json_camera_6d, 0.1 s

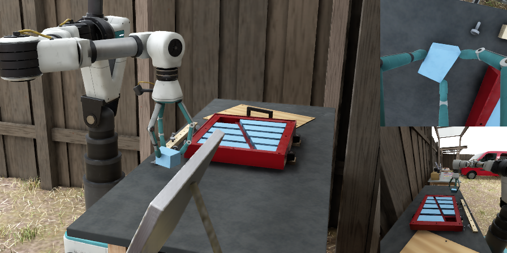R -62 66 1285, 0 96 29, 61 -23 76, 63, tips 0 -39 200, 32 18 199, -33 19 199. Base. Camera 521, 0 -96 -30
{"arm": {"position": [-0.062, 0.066, 1.285], "rotation": [-0.791, -0.179, 0.585, 0.611, -0.231, 0.757], "gripper": 0.063, "thumb": [0.000, -0.039, 0.200], "index": [0.032, 0.018, 0.199], "middle": [-0.033, 0.019, 0.199]}, "base": [0.000, 0.000, 0.000]}

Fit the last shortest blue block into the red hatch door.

{"arm": {"position": [-0.049, 0.027, 1.298], "rotation": [-0.628, -0.230, 0.743, 0.778, -0.182, 0.601], "gripper": 0.063, "thumb": [0.000, -0.036, 0.199], "index": [0.033, 0.018, 0.199], "middle": [-0.034, 0.019, 0.199]}, "base": [0.000, 0.000, 0.000]}
